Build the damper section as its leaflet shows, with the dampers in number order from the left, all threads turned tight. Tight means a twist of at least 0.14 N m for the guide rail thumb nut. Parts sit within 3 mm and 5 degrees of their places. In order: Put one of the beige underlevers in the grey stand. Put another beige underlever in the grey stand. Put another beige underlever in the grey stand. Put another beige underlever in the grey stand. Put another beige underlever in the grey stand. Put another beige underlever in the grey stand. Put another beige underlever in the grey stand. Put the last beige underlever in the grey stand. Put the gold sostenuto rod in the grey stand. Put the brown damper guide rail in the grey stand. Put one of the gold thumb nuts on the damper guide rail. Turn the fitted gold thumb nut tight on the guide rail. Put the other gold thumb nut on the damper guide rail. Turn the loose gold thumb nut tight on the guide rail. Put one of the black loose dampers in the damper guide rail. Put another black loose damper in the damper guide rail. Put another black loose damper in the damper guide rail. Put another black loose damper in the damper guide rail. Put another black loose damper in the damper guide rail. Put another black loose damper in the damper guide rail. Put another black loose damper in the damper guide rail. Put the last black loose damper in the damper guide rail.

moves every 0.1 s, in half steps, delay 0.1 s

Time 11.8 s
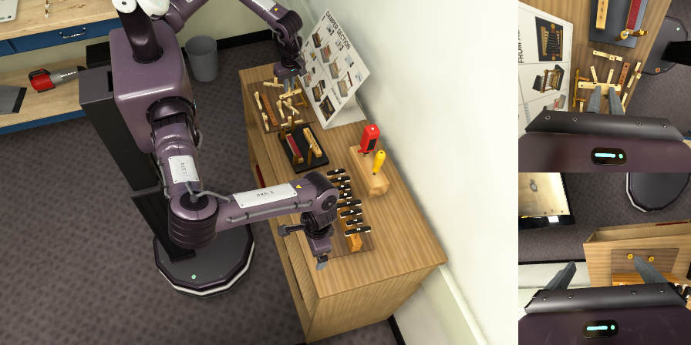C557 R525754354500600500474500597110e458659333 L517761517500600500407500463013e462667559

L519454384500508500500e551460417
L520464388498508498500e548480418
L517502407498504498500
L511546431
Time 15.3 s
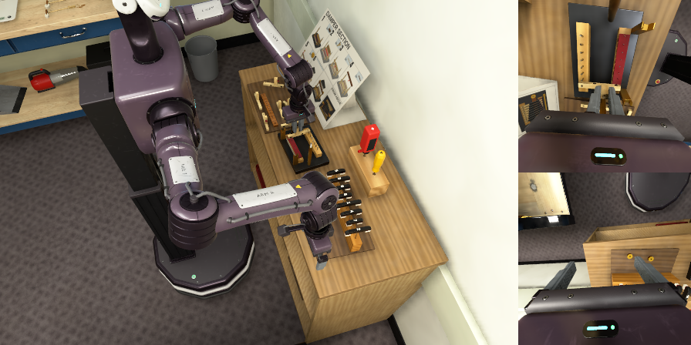C557 R525753355500600500474500597110e458659333 L523783488500600501406500467013e478679535

hold
hold
L498498500498500500512
hold
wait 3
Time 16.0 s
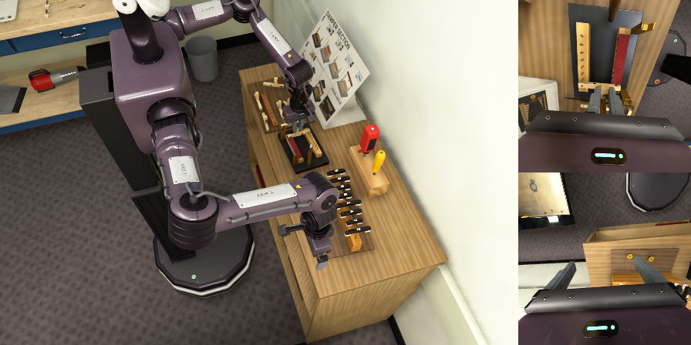C557 R525753355500600500474500597110e458659333 L523783488500600500406500467016e478679535

hold
hold
L496490503
L496474503500500500505
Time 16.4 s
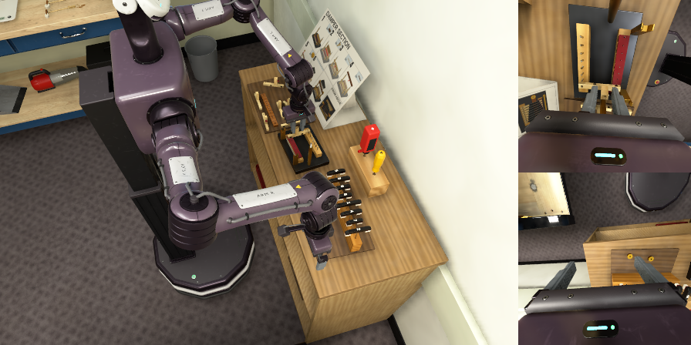C557 R525754355500600500474500597110e458659333 L523783488500600500405500467025e478679536

L496448509
L491422518
L488422531500502500500
L485440541500506500500
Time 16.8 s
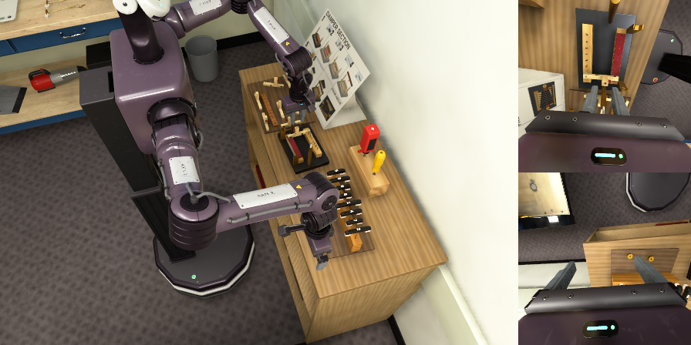C557 R525754354500600500474500597110e458659333 L522770490500600500405500467030e476672539

L486460545500508500500
L488476543500508500500
L485498548500506500500
L483520558500506500500
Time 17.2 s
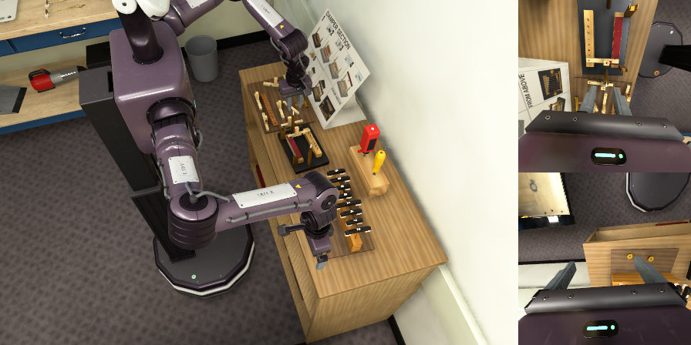C557 R525753355500600500474500597110e458659333 L519763501500600500404500473030e469666549

L483554550
L489586529
L494588511
L498566500
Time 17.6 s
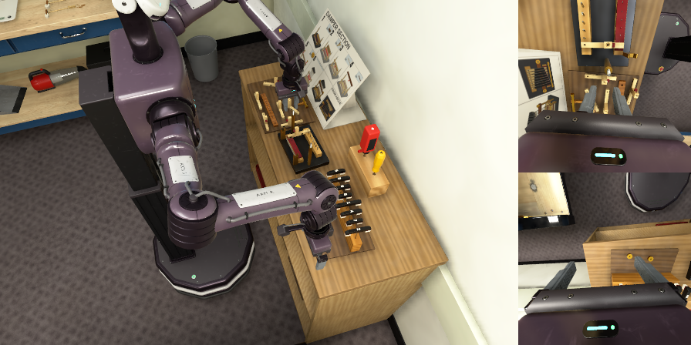C557 R525753355500600500474500597110e458659333 L517779509500600500403500475030e468674552

L498540498
L496520501
L496508503
hold
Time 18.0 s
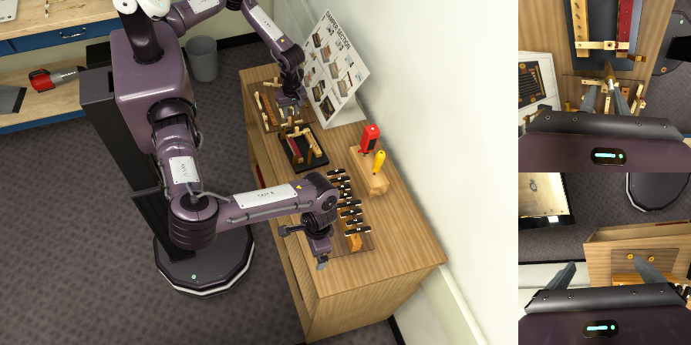C557 R525754354500600500474500597110e458659333 L517785508500600500403500475030e469677551

hold
hold
L496508503
L495518505
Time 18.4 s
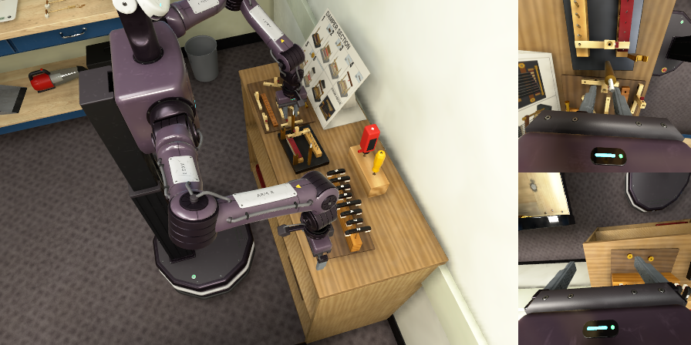C557 R525753354500600500474500597110e458659333 L517786508500600500403500475030e469678551

L495524505
L496524503
L498518502
L498510500500500500470
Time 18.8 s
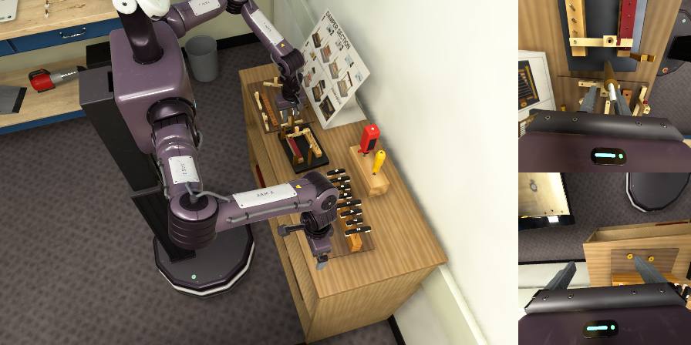C557 R525753355500600500474500597110e458659333 L517791509500600500403500475030e470681551

L498504500
hold
hold
hold
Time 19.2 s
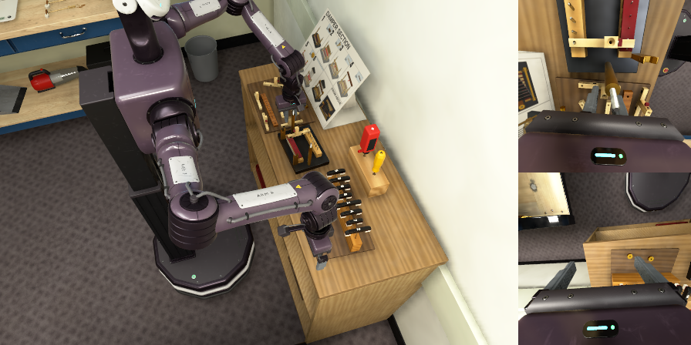C557 R525754354500600500474500597110e458659333 L517792509500600500403500475015e470681550

hold
L496496503
L496484503
L498466500
L498438500
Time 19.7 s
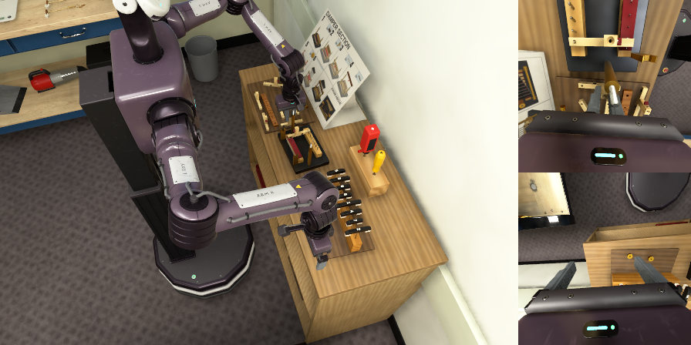C557 R525753355500600500474500597110e458659333 L517791509500600500403500475013e470681551

L498410500e491444506
L498388498e487436507
L499382492e486440503
L503394475
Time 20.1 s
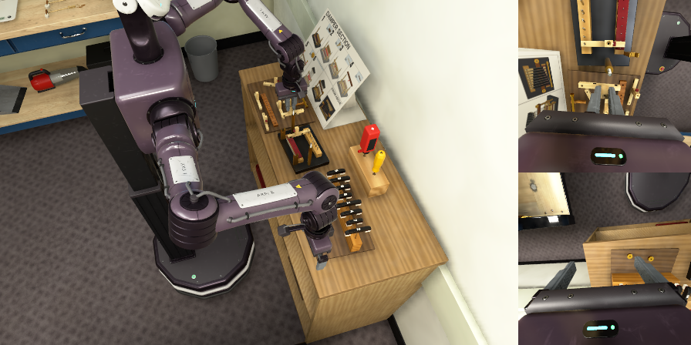C557 R525753355500600500474500597110e458659333 L517772509500600500403500475013e467670554

L510414455500498502500
L514446446500496502500
L512478447500494500500e524482453
L510496453500494500500e521482451
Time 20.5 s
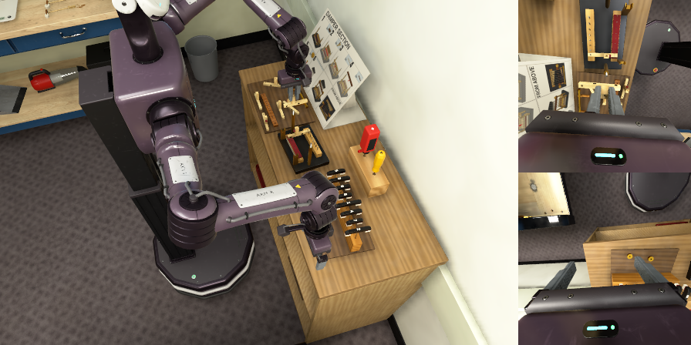C557 R525753354500600500474500597110e458659333 L520753500500600500404500473013e468661548

L510506457500494498500e522496455
L513530451500494498500
L512558447
L509580462500498500500
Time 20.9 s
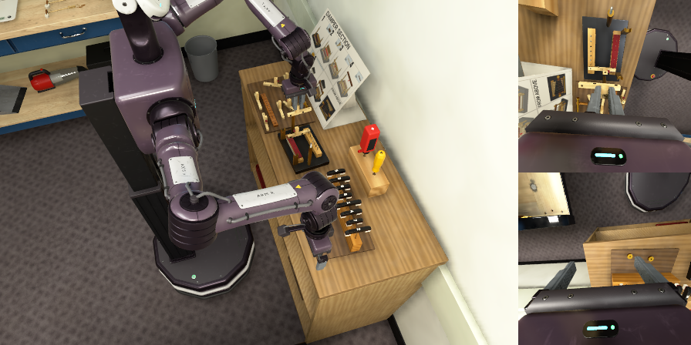C557 R524753355500600500474500597110e458659333 L523756489500600500405500469013e473660538

L503590483e522564476
L499574496
L496548503
L494526503
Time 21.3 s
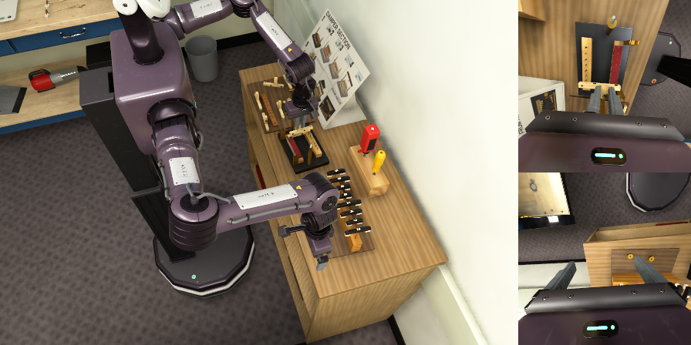C557 R525754354500600500474500597110e458659333 L525774483499600500405499468013e478672532

L496514501
hold
L498500500
hold
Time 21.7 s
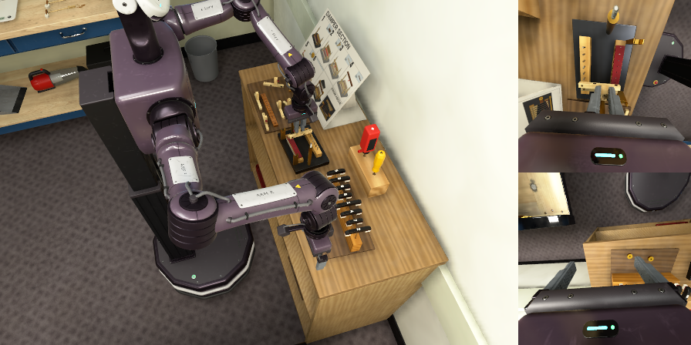C557 R525753355500600500474500597110e458659333 L524778483500600500405500468013e479675532

hold
hold
hold
L496498503
L496498503
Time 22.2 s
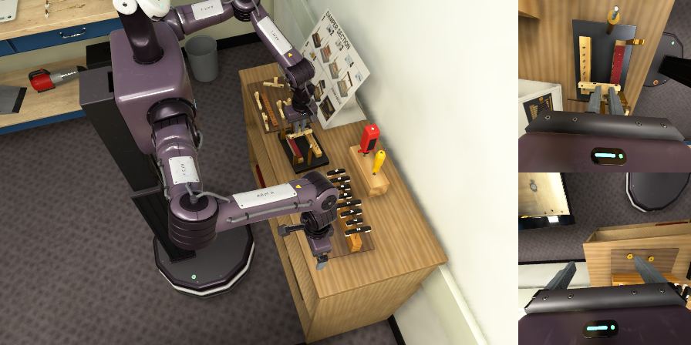C557 R525753355500600500474500597110e458659333 L524778484500600500405500468013e479675532

L496498503
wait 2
L496498503
L497500505
L495502507
L495506507
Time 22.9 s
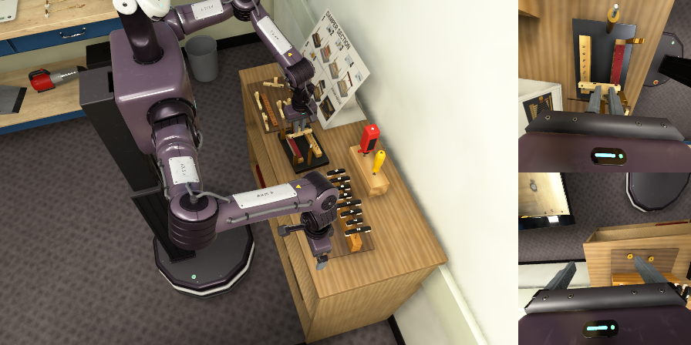C557 R525753355500600500474500597110e458659333 L524778484500600500405500468013e478675532

L497508505
L496508503500498498500
L496508501
L498508500
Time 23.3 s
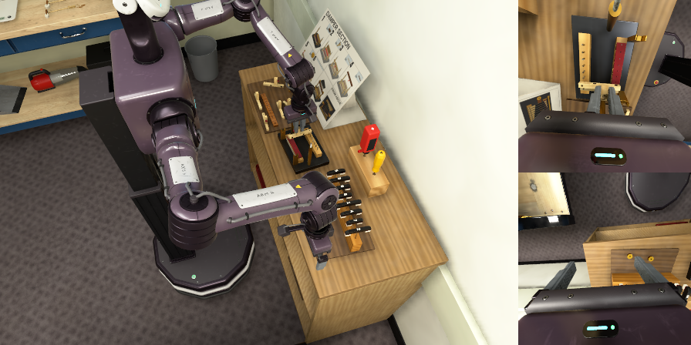C557 R525753355500600500474500597110e458659333 L524780485500600500406500467013e478676533

L498508502
L496510503
L496508503
L498506500
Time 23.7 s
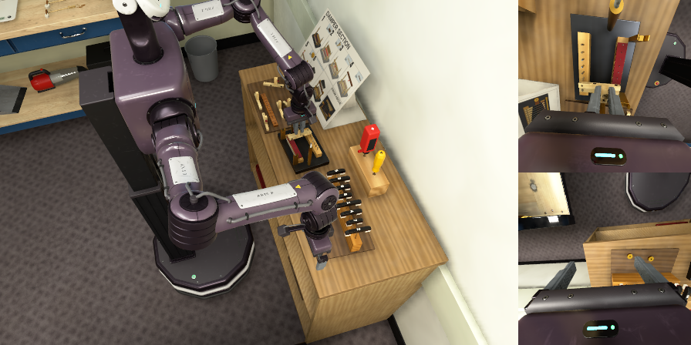C557 R525753354500600500474500597110e458659333 L524782485500600500406500467013e478677533

L498504500
hold
hold
L496502501500500500512
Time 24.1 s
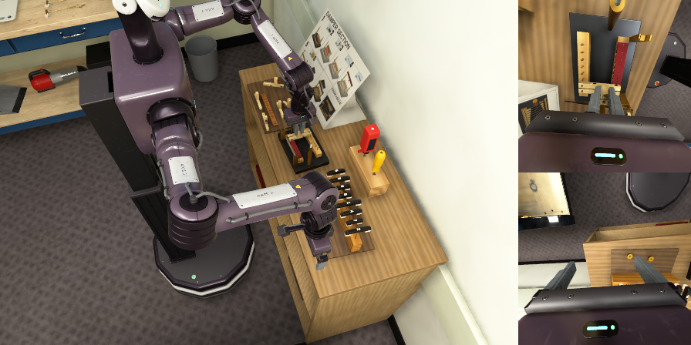C557 R525753355500600500474500597110e458659333 L524783485500600500406500467013e479677532

hold
hold
hold
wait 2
L498488502
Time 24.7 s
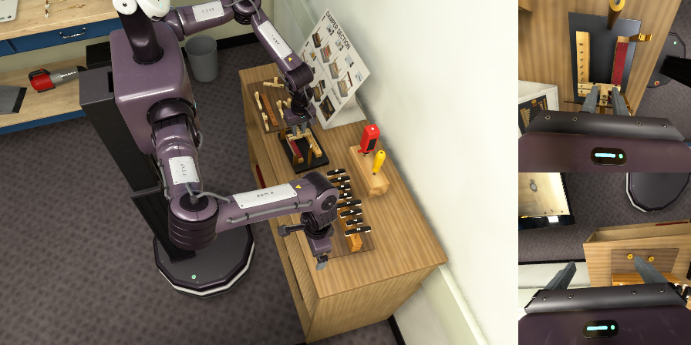C557 R525754355500600500474500597110e458659333 L524784485500600500406500467025e479678532

L498474502
L496452503
L491426504
L486418513500500500505
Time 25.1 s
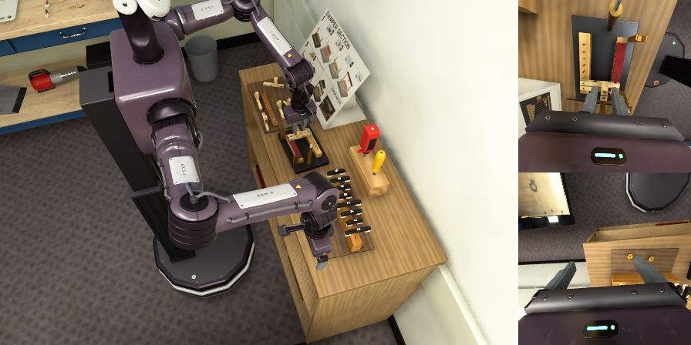C557 R525754355500600500474500597110e458659333 L524776485500600500406500467025e477672535

L477432521
L470454526500490500500
L471474528500474500500
L467488531500456500500
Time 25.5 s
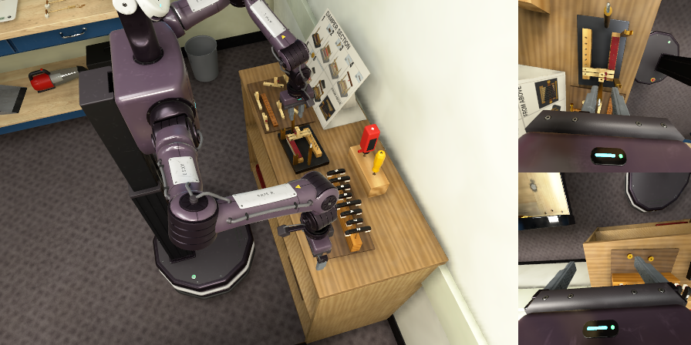C557 R525753354500600500474500597110e458659333 L520763488500600500407500464025e474666540

L460496536500436500500e479500539
L455502541500420500500e475494539
L451506544500412500500e472506546
L449512544500410500500e470518548
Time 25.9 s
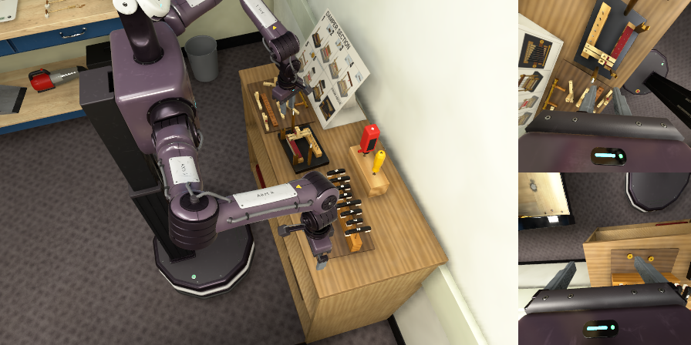C557 R525754355500600500474500597110e458659333 L512762496501600500433501426030e468665550

L449514544498412500500e468518545
L455516541500418500500e470504536
L464518533500430502500e478502524
L470520526500450502500
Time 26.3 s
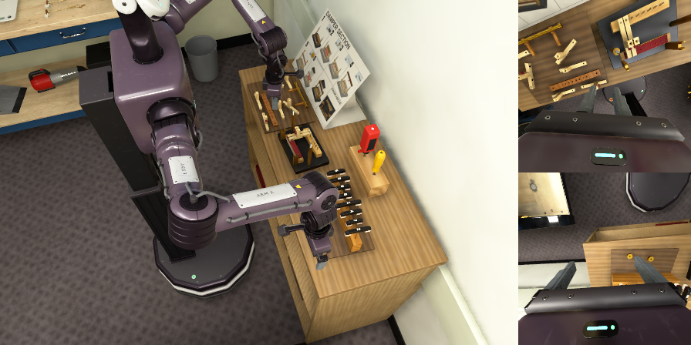C557 R525753355500600500474500597110e458659333 L502765505501600500493500400030e461668560

L474526523500472500500
L475540521500488500500
L477558521500496500500
L483564517
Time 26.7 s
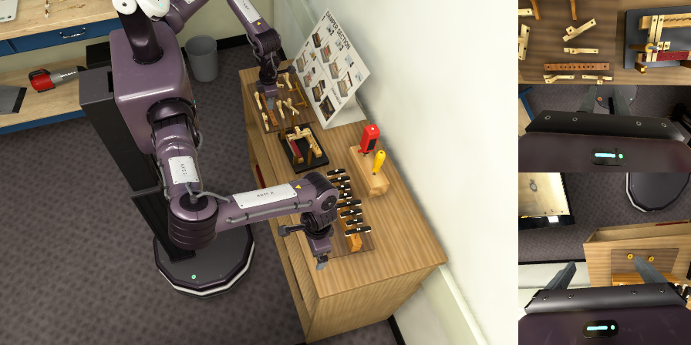C557 R525753354500600500474500597110e458659333 L495774511500600500519500402030e457673565

L490554510
L494536503
L498520500
L498510500
